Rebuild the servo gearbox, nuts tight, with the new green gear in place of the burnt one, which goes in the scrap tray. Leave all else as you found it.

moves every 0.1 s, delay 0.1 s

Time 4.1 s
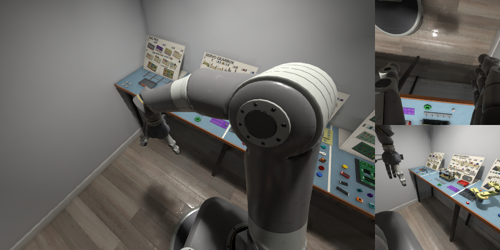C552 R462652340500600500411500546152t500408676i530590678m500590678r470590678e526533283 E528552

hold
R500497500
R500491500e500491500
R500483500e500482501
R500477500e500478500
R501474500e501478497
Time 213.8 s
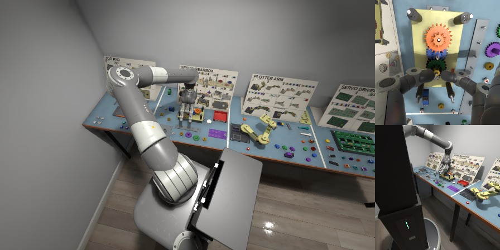C556 R497696418499600495481495402009t500483658i530622660m500516660r470622660e434588357 E436556

Rt500498500m500495500
Rm500495500
Rt500501499i500502498m500498499r500502498
Rt500503498i500499500m500497497r500499500
Ri500497503m500497497r500497503
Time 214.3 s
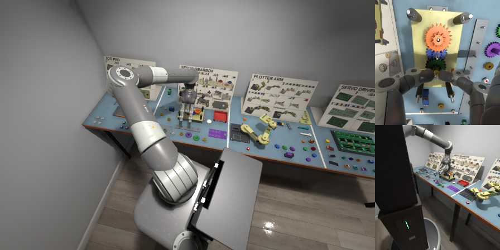C556 R497696418499600495481495402006t500482658i530621660m500511660r470621660e434588357 E436556

R500499500t500504498i500496503m500495497r500496503
R500495500t500505498i500495503m500494497r500495503
R500491500i500494504r500494504
R500489500499500500500i500492505r500492505
R502489499i500492505m500493497r500492505
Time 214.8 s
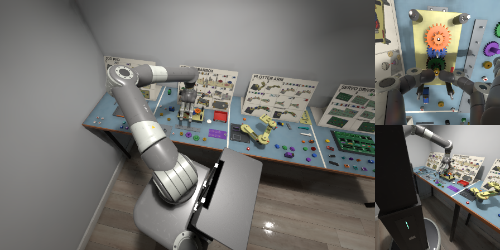C556 R497693418499600495481495402006t500483658i530613666m500512660r470613666e434586356 E436556

R508493498t500504498i500492505r500492505
R514498497i500492505r500492505
R517500497i500492505r500492505
R516500497
R510500498
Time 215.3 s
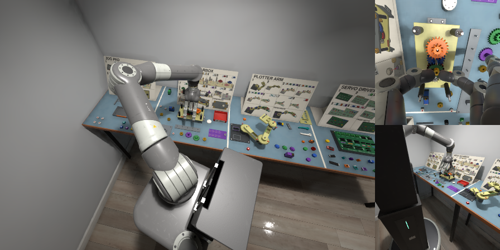C556 R503691416499600494481494402005t500483658i530601674m500512660r470601674e437584358 E436556

R503500499
hold
hold
hold
R500502500
R500504500
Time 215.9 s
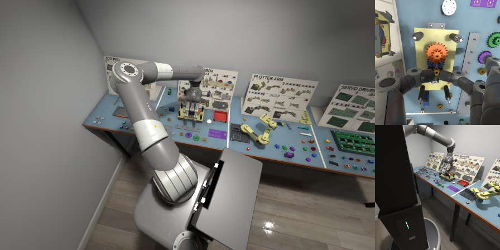C556 R505691416499600494481494402005t500483658i530598675m500512660r470598675e438584358 E436556

R500505499
R500505499
R500506500
R500506500
R500506500
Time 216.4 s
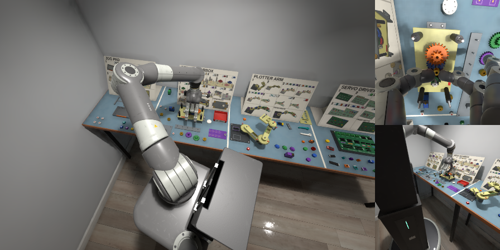C556 R505694416499600494481494402005t500483658i530598675m500512660r470598675e438586359 E436556

R500505500
R500505500501500500500
R500505500
R500505499
R500505500
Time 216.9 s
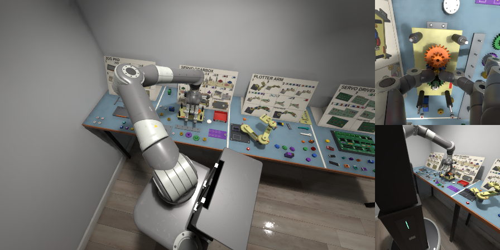C556 R505697416499600495481495402005t500483658i530598675m500512660r470598675e438588360 E436556

R500503500
hold
R500500500
hold
hold
hold
